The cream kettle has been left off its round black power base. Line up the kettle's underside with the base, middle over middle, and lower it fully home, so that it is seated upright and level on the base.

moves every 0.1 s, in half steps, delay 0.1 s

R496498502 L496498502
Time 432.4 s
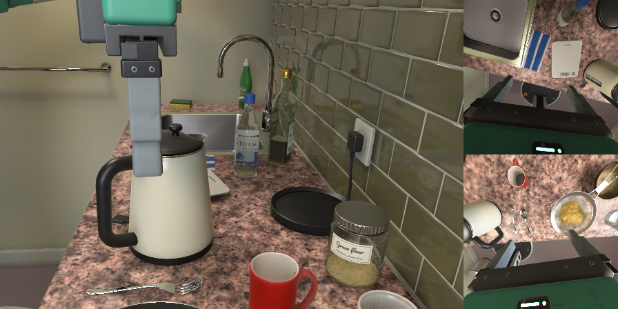C522 R483533329499600500521500402110e408500279 L466529482500600500522500403110e409484555

R494498508500498500500
R489502517501496498496
R483506535501492496500 L499498502
R474510551502488494489
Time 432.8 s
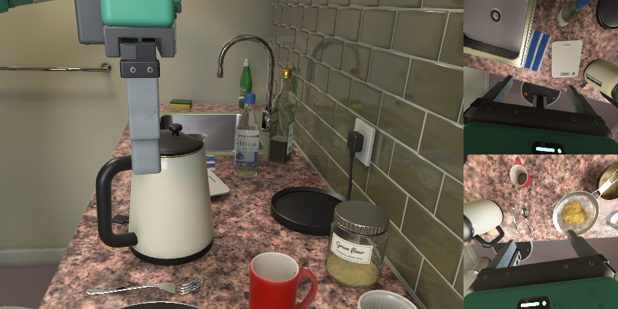C522 R481533333501600500524500403106e408500279 L466529482500600501522501403110e409484555

R468516569504482491500
R461520581506478489489
R456522590506476489500
R454524593504476491489
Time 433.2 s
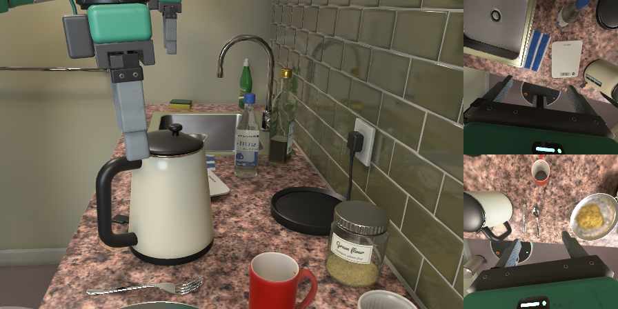C522 R474538348507600504538501408084e408501279 L466529482500600501522501403110e409484555

R457526593506476489500
R457528593507476490492e523502513
R457530593507476490500e529502515
R458532591506476489500e537504521
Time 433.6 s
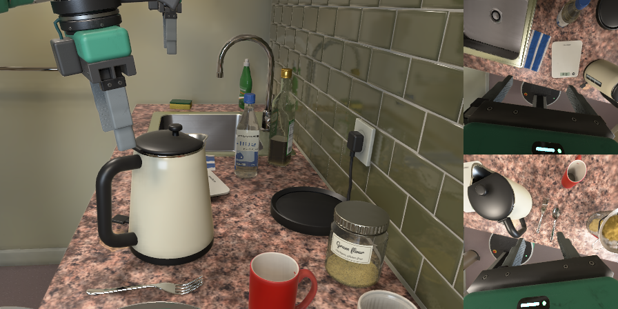C522 R465544367513599510553501416065e413501281 L466529482500600501522501403110e409484555

R464534583504478491500
R472532569503482492500
R480530550505486494500
R489524532504490495500
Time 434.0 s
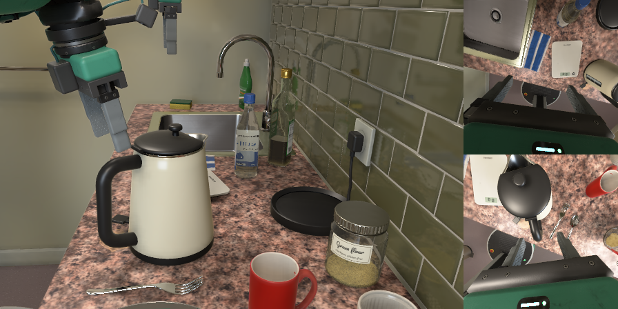C522 R459551381517597515564500424065e420504286 L466529482500600500522500403110e409484555

R493516515502494497500
hold
R499500502
R499498502
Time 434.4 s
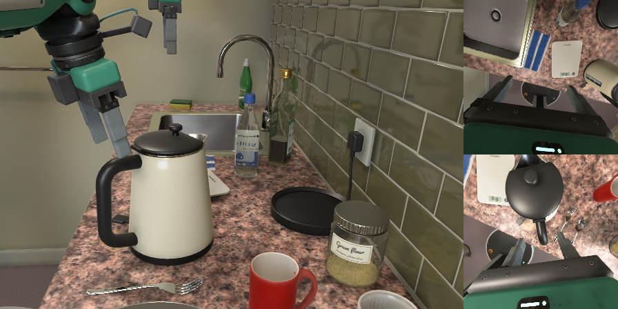C522 R458553383518597516566500425065e420504286 L466529482500600501522500403110e409484555

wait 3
R496496502
hold
hold
R499500502
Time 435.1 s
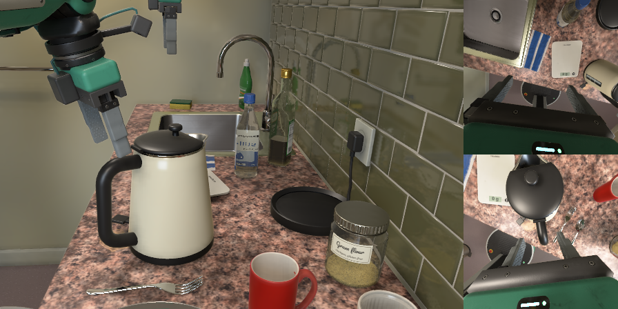C522 R458553383518597516566500425065e420504286 L466529482500600501522500403110e409484555

R500508503
R505522504
R508542506
R513558510
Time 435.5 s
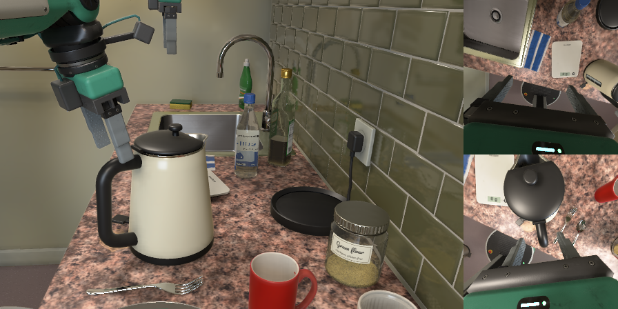C522 R459558384518597516566500425065e421506287 L466529482500600501522500403110e409484555

R514570511
R514570511
R510558510e516518515
R507542508e515508514
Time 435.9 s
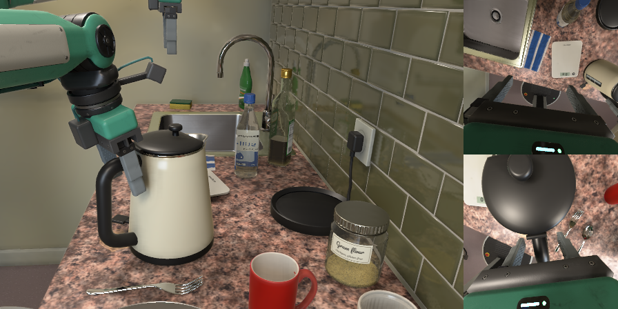C522 R463572386518597516567500425065e424511290 L466529482500600501522501403110e409484555

R504530508e513508513
R501520506
R500510503
R500502500
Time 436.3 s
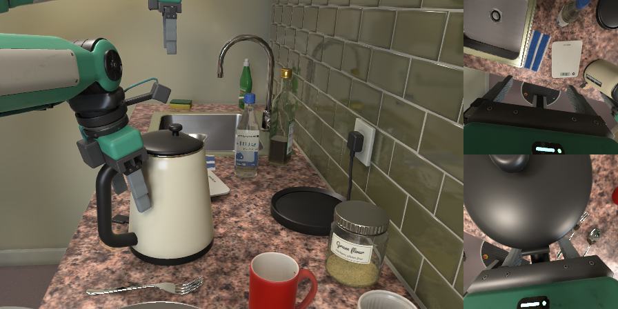C522 R463577387518597516567500425065e425512291 L466529482500600501522500403110e409484555

hold
R497498500500500500460
R497498500500500500460
R497498500500500500460
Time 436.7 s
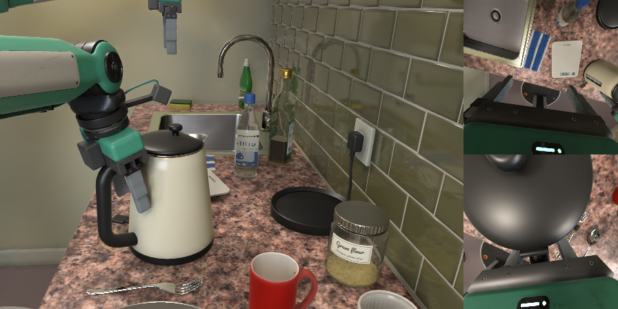C522 R463577387518597516567500425037e425512291 L466529482500600501522500403110e409484555

R499498502500500500463
R499496502
hold
hold
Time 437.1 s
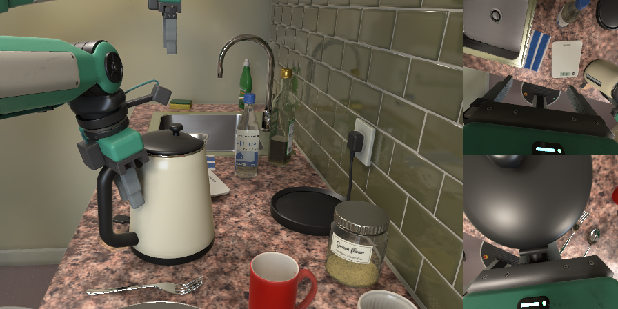C522 R463578387518597516567500425022e425512291 L466529482500600501522500403110e409484555

hold
R499486502
R499474502
R502454504
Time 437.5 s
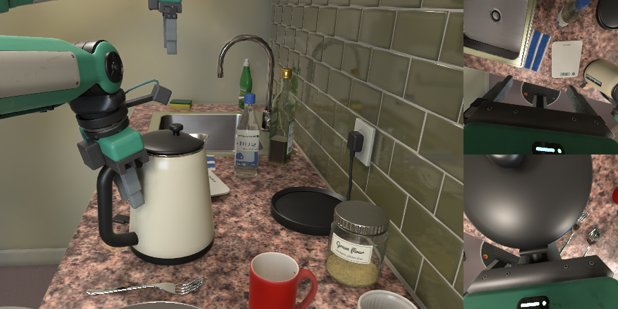C522 R463577387516597515567500425022e426512291 L466529482500600501522501403110e409484555

R508436509
R531426521
R555418530
R579438538
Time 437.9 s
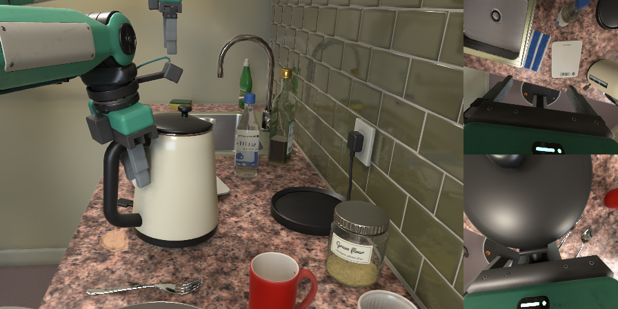C522 R469566390514598514567501426022e431509295 L466529482500600501522501403110e409484555

R593460546
R596482548e554502558
R596482548e551500559
R593484546505500486500e545500557
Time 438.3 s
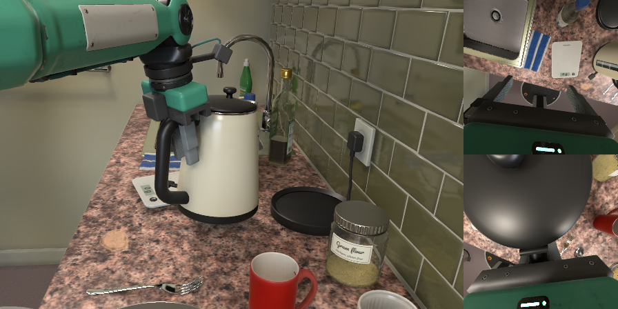C522 R489563399515598514567500425022e442508307 L467529482500600501522501403110e409484555

R588486547505500484500e540504556
R585490547506500479500e534508551
R583494546507500478500e529510547
R580498541505500476500e526508545
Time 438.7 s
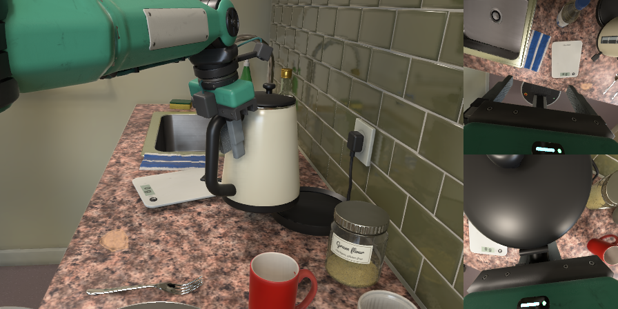C522 R508564409523596514566495425022e450510319 L466529482500600501522501403110e409484555

R573500536506500479500e525510547
R567500528506500482500e520512540
R557498518507500485500e514510531 L494498501
R541496509e510510523
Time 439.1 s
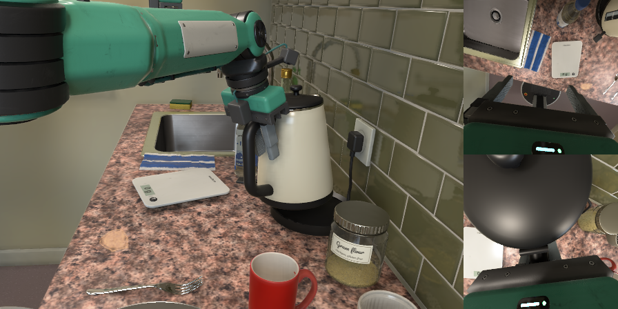C522 R522568415530594514566490425022e454511329 L466529482500600501522500403110e409484555

R526492505e504506511
R513488503e502504504
Re498502496
hold
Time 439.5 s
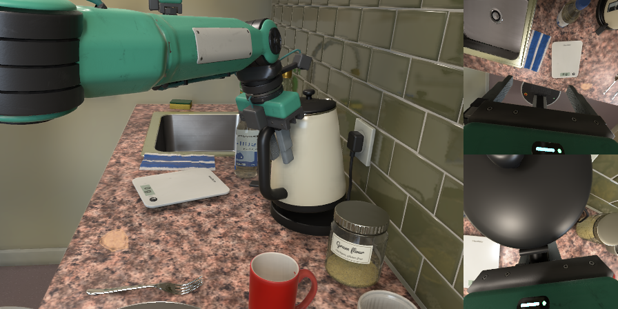C522 R526569415531594514566490425022e455512331 L466529482500600500522500403110e409484555

R496484502507500490500
R496484502508500489500
R497484500
R497484500506500489500
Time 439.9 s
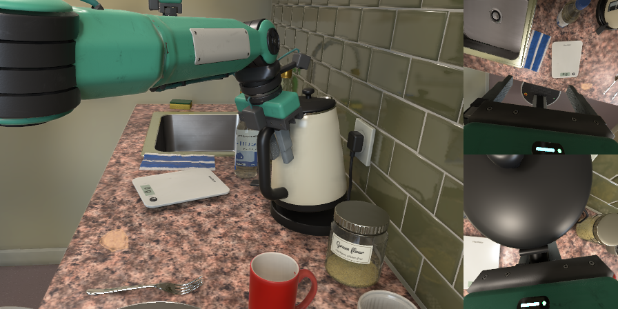C522 R526569415532593516566490425022e455512330 L466529482500600500522500403110e409484555

hold
hold
hold
R496484502506500492500
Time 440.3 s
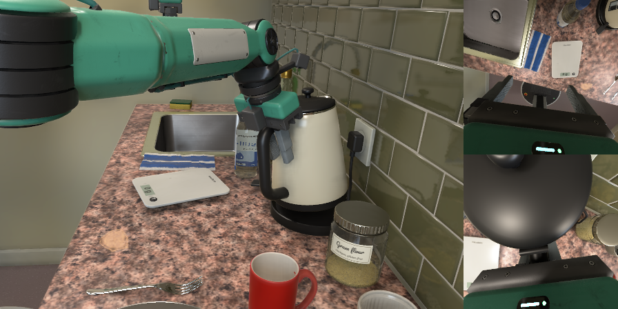C522 R526569415533593516566489425022e454512330 L466529482500600500522500403110e409484555

R499486502
R500492500
R503498500
R503502500
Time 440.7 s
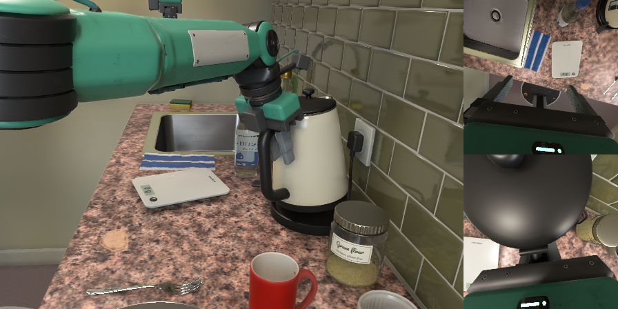C522 R526570415533593516566490425022e454513330 L466529482500600500522500403110e409484555

R503500500
R500498500
R496492502
R492488501506500495500
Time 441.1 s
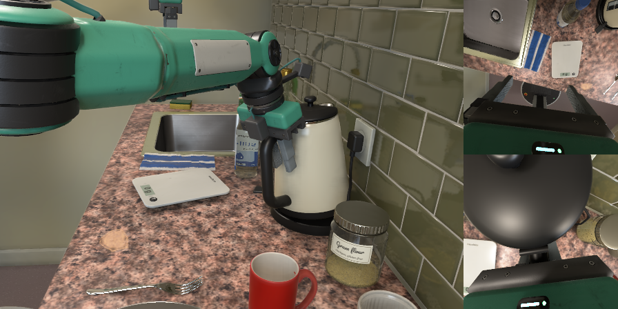C522 R527573415533593516565490425022e454514330 L466529482500600501522500403110e409484555

R489486502505500496500
R487484500506500499500
R489484502506500499500
R487486500504500501500
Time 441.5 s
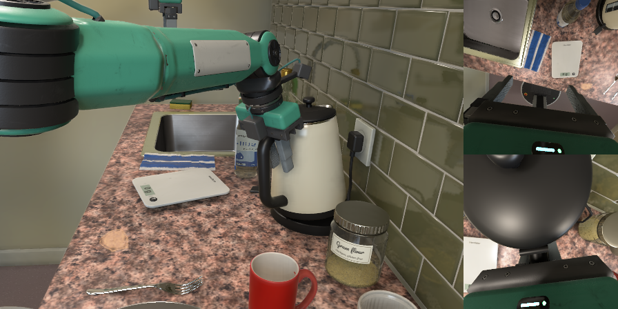C522 R526573415530594517566493425022e454514330 L466529482500600500522500403110e409484555

R487490500503500502500
R487490500504498505500
R490492500504498508500
R497490500502498507500
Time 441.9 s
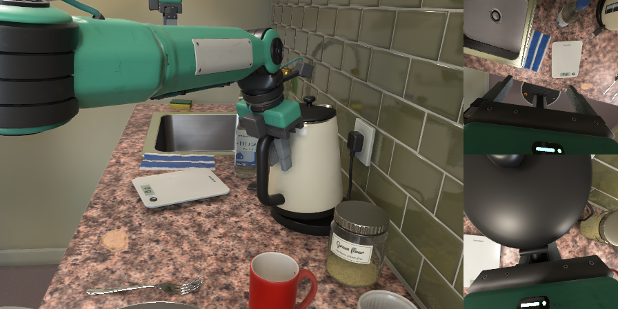C522 R524572415524596518567498426022e455514331 L466529482500600501522500403110e409484555

R509486502503502500500
R510484500504502498500
R507484500504500498500
hold
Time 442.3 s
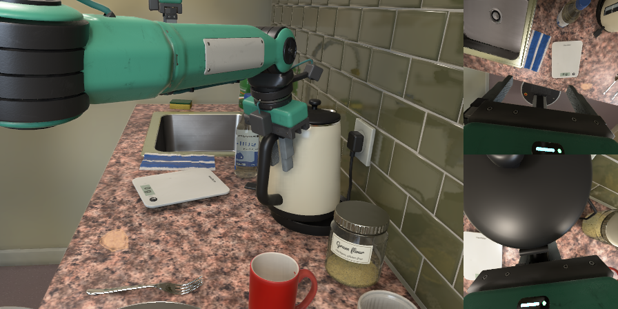C522 R526572415519597517566500425022e456514334 L466529482500600500522500403110e409484555

hold
hold
hold
hold
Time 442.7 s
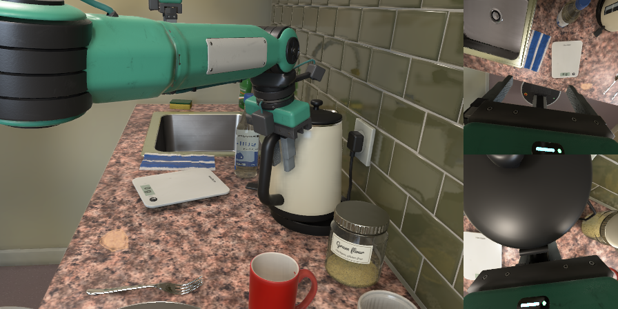C522 R526572414519597516566500425022e456514334 L466529482500600500522500403110e409484555

R499482502
hold
hold
hold
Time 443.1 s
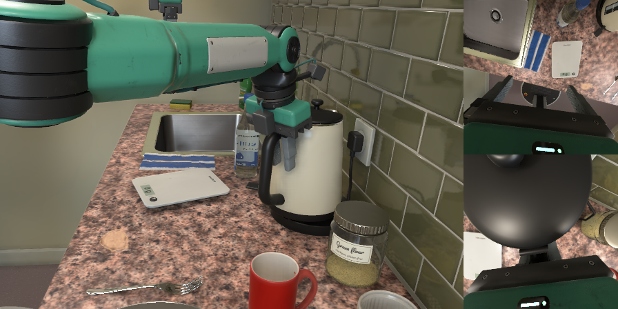C522 R527572415519597516566500425022e456514334 L466529482500600500522500403110e409484555

R494476501 L500504493
R490468497 L505514484500500497500
R478462486 L513530467498502493500
R466466472 L520542455497504490482
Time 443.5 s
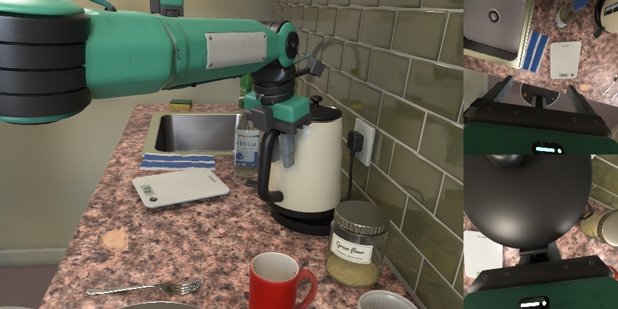C522 R525569413519597516566499425022e455512332 L468532479502600500522499402110e411486553

R453472456 L529554442495504486500
R447478444 L535560434496504482474
R442484438 L541564430495504481500
R440486437 L546564430495504481482
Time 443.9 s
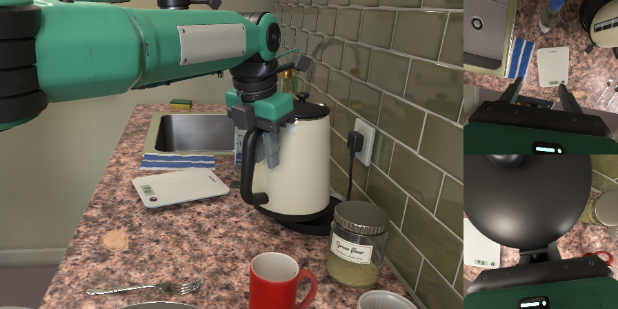C522 R515567402519597517566500425022e449511318 L477545466513599497519495402073e418492546

R440488437 L549564432495504481500
R440488437 L551562433495506481482
R439488435e451490440 L557558435495506481500
R440488437 L561556436495506481481
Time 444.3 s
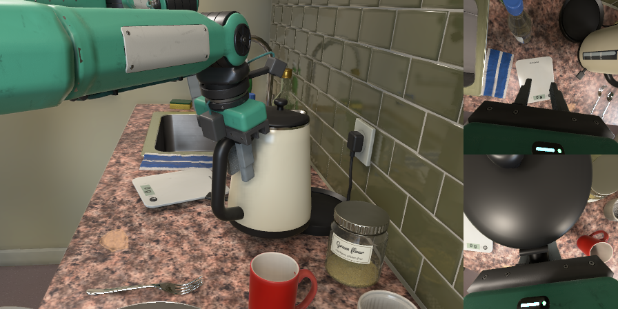C522 R503567388519597516567500425022e439510304 L489559452525597494514490401037e425500535

R442486438 L568552441495504481500
R442486441 L574546443495504481482
R449486448 L578542447493504480500
R459488458 L583540450493506480500
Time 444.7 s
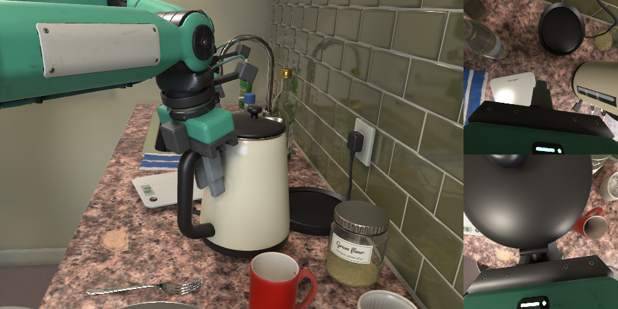C522 R492567376519597517566500425022e427509292 L504569440537592490509486401000e430508522

R471488473 L585542454493504482500
R481486483 L582548455495504484500
R490486493 L576556460497502488500
R496486499 L568562467
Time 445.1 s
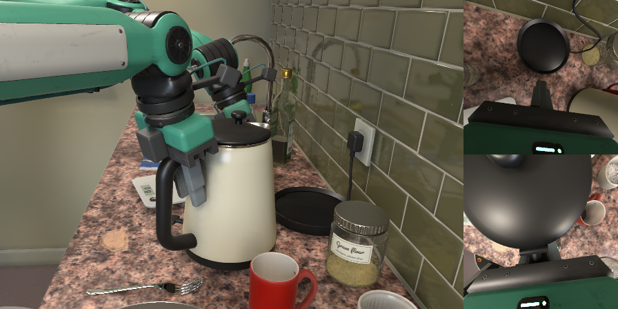C522 R488567371519597516566500425022e422509288 L522580430545588486504482402000e434516506

L557562475
L543556483
L527542491500500497500
L515526497
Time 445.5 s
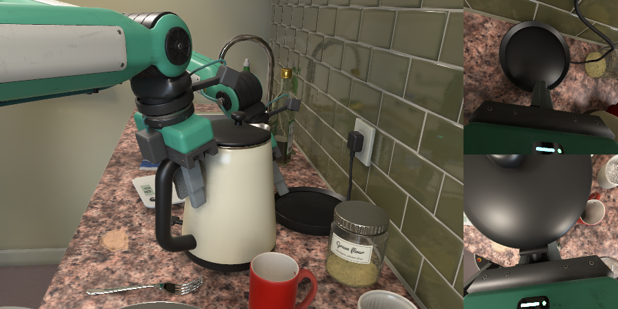C522 R488568371519597516566500425022e422509288 L532592426546588486504482402000e433524490

L506510502
hold
L496496502
hold
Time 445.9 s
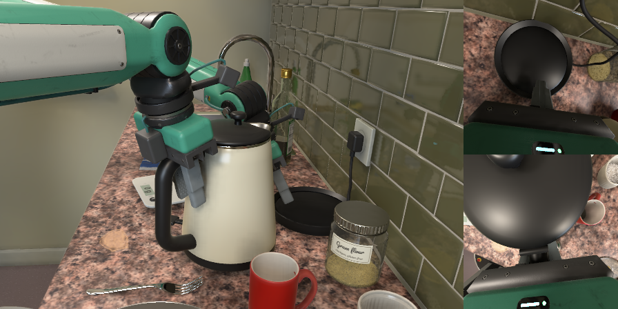C522 R488567371519597516566500425022e422509288 L533594426547587486504482402000e433526488

L493496502
L490500503
L490504503
L488510503
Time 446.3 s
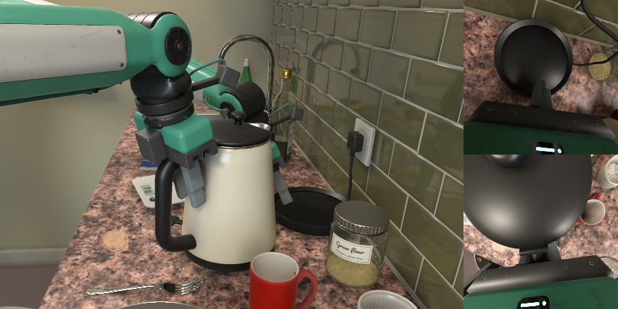C522 R488567371519597516566500425022e422509288 L533595426547587486504482402000e433526488

L486512502
L486510502
L488506503
L485502503
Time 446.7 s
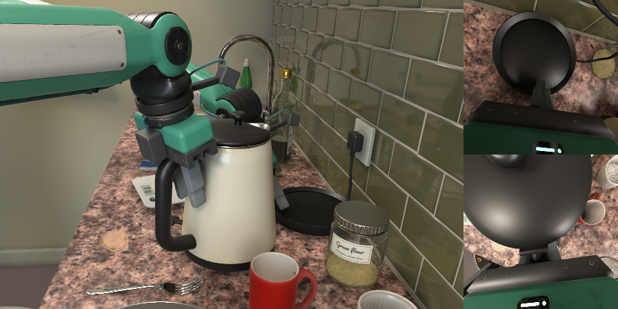C522 R488567371519597516566500425022e422509288 L531597426547587486504482402000e433527490

L478502503
L475502503
L472502504
L472502504
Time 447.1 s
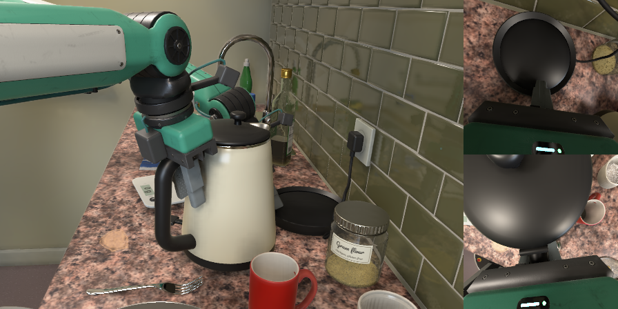C522 R488567371519597516566500425022e422509288 L527597426547587486504482402000e433527494

L473502502
L479502501
L483502502
hold
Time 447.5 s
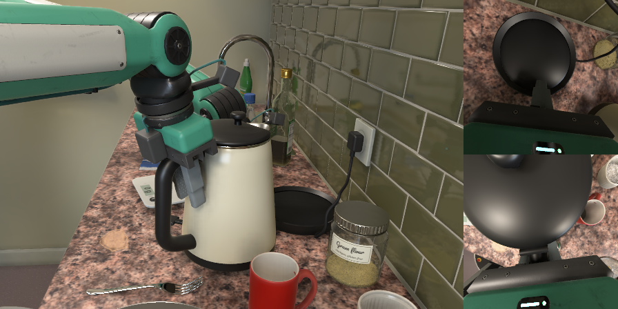C522 R488567371519597516566500425022e422509288 L524598426547587486504482402000e433526497

hold
hold
L493492502
L493476502
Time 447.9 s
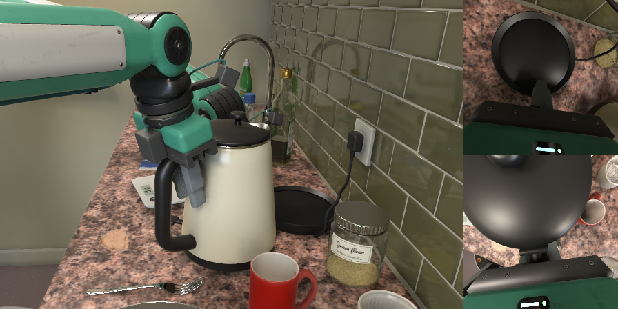C522 R488568371519597516566500425022e422509288 L523597426547587486504482402000e433526498

L491452506
L484434511
L467426523
L448426536
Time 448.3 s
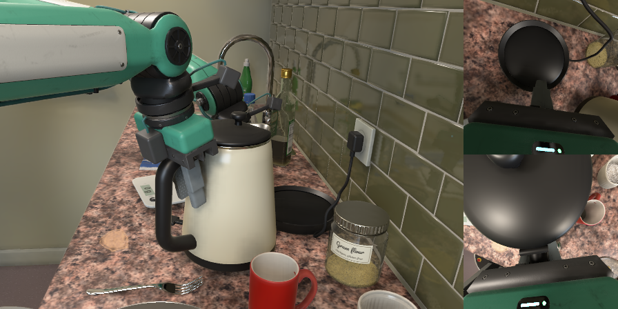C522 R488567371519597516566500425022e422509288 L520586427547587486504482402000e433519504

L431434548
L423442552
R503484510 L418452555
R511484518 L418456555
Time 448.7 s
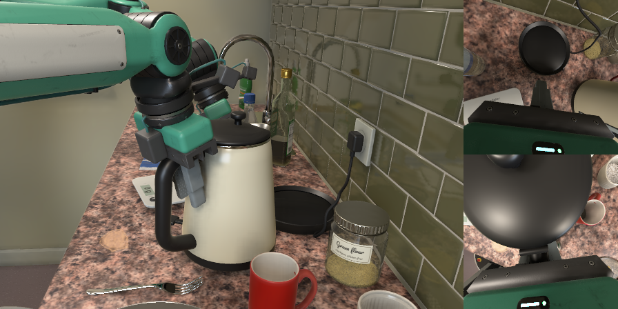C522 R489567371519597516566500425022e422509288 L506574437547587486504482402000e430511523

R523486533 L416460557
R533486545 L418460555
R542486560 L427464550
R552484570 L438470541
